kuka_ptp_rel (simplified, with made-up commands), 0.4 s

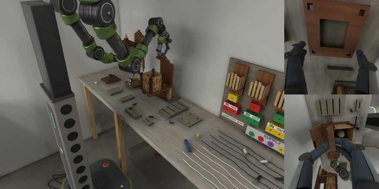R joints -20 28 99 -12 -89 -164, 628 -43 1202, -1 0 -100, -100 -1 1, 7, tips 0 -11 144, 12 13 146, -12 13 146. L joints 10 21 51 12 -32 162, 624 308 856, -1 0 -100, 100 1 -1, 126, tips 0 75 145, 12 -73 147, -12 -74 147. Torso joints 824. Base. Camera -338 -1136 1711, 50 71 -50, 81 -59 -3

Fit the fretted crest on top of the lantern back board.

R: PTP_REL {A1 -0.50, A2 6.66, A3 -14.53, A4 -0.55, A5 7.64, A6 2.15}
R: GRIP(0.0)
R: SET_thumb({thumb_x 0.0, thumb_y -1.0, thumb_z 1.0})
R: SET_index({index_x 0.0, index_y -0.1, index_z -1.0})
R: SET_middle({middle_x 0.0, middle_y -1.2, middle_z -0.1})
L: PTP_REL {A1 0.00, A2 -0.23, A3 0.44, A4 -0.06, A5 -0.16, A6 0.07}
